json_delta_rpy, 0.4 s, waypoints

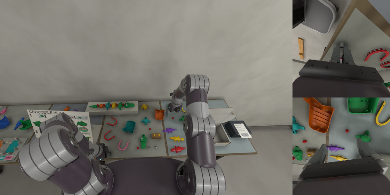R 512 -234 122, 1 -1 -100, 36 -93 1, 94. L 256 254 17, 11 -29 -95, 94 35 1, 13. Base. Head -2 49. Camera 20 -3 894, 65 -3 -76, -4 -100 0

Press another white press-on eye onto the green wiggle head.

{"right": {"position": {"x": -0.8, "y": 0.3, "z": 0.9}}, "left": {"position": {"x": 5.8, "y": -16.9, "z": 54.4}, "rotation": {"roll": -0.3, "pitch": -0.1, "yaw": -0.9}, "grip": 0.00}, "base": {"forward": 0.1, "left": -0.1, "turn_left": 0.0}}
